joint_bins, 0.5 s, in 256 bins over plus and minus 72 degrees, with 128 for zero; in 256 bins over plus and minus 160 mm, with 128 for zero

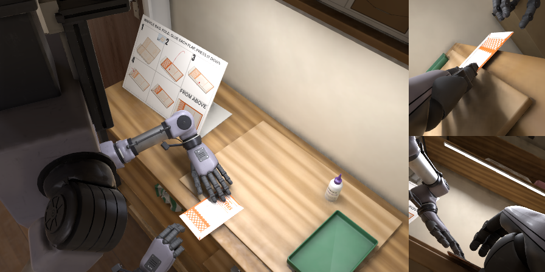R joints -44 0 97 147 -57 -147, 215 -53 12, 78 49 -40, 40 12 91, 34, tips 15 22 124, 23 71 126, 5 72 125, -11 40 67, -27 37 60. L joints -8 -6 110 40 -90 -81, 367 102 -21, 14 -16 -98, -12 98 -18, 29, tips 56 -103 74, 30 -143 97, 5 -153 102, -20 -145 98, -44 -120 88. Torso joints 478. Base. Camera 100 -573 1033, 24 62 -75, 93 -37 0

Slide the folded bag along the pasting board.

132 127 128 126 132 130 85 128 129 128 128 129 128 128 128 129 128 128 128 128 128 128 128 128 128 128 128 128 73 128 128 128 128 127 128 128 128 128 128 128 128 128 128 128 128 128 128 128
